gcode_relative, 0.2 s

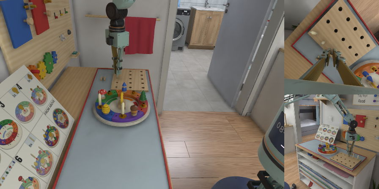R 740 -619 74, 0 0 -100, -64 77 0, 10. Base. Camera 669 435 557, -7 -85 -52, -100 5 6

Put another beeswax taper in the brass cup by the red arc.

G91 G1 X-1.8 Y4.0 Z22.7 A0.0 B0.0 C0.0 S5.9
